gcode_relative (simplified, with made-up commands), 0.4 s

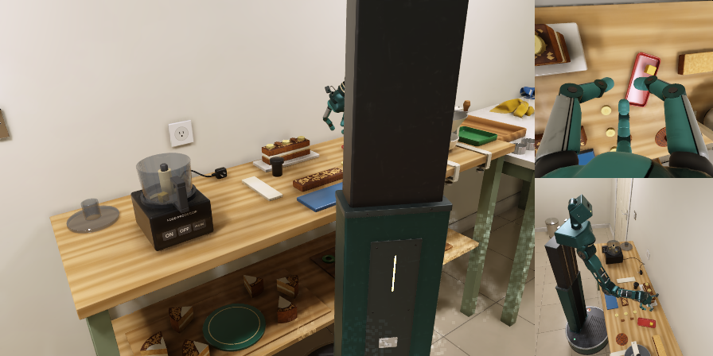R 587 -29 120, 34 -3 -94, -11 -99 -1, 35, tips 0 -26 153, 22 13 153, -22 13 152. Base. Camera -960 299 619, 91 -2 -41, -5 -100 -5

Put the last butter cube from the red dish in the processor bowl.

G91 G1 X30.4 Y-54.5 Z-24.7 A-2.0 B1.2 C-3.7 S34.9
